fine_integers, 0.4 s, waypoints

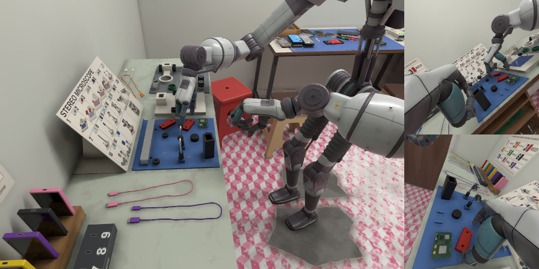R 676 -124 857, 2 2 -100, 68 73 2, 53, tips 21 8 154, 21 108 155, 9 54 93. L 555 122 946, 37 -21 -91, -78 45 -42, 0, tips 24 -48 133, 28 -65 136, 9 -55 85. Base. Camera 881 694 1478, -24 -72 -65, -95 32 -1
67584,-12410,85719,11425,29130,337,5312,2116,764,15351,2148,10818,15524,862,5414,9265,55475,12228,94636,-14339,24884,-5540,0,2407,-4792,13282,2775,-6475,13567,890,-5465,8516,0,0,0

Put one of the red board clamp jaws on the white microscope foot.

67589,-12282,82506,11429,29133,338,5333,2122,781,15348,2150,10843,15523,854,5444,9250,55465,12212,94650,-14339,24884,-5540,0,2432,-4990,13228,2781,-6320,13488,890,-5487,8493,-6,18,2
